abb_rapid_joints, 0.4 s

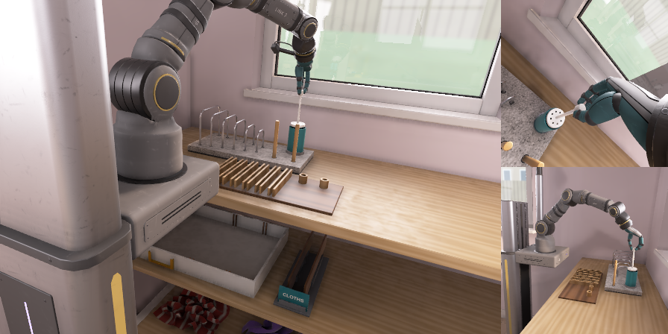R joints 7 36 -19 72 34 42 -38, 621 -145 234, 0 0 -100, 100 0 0, 9, tips 13 29 104, 19 52 104, 3 50 102. Torso joints 583. Base. Camera -440 -418 388, 86 35 -37, 40 -92 6
MoveAbsJ [6.5,35.7,-19.2,72.5,34.1,41.9,-38.0], vmax, fine, tool0;
g_MoveTo 9.3;
Set_thumb [13.2,29.4,104.3];
Set_index [18.6,52.1,103.7];
Set_middle [3.1,50.4,102.3];
Set_torso [582.8];
Set_base [0.0,0.0,0.0];

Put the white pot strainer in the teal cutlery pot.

MoveAbsJ [6.7,36.2,-18.7,73.2,34.5,40.7,-38.6], vmax, fine, tool0;
g_MoveTo 0.0;
Set_thumb [13.3,34.1,103.0];
Set_index [18.1,50.4,103.3];
Set_middle [3.3,48.6,101.6];
Set_base [0.2,0.1,0.0];
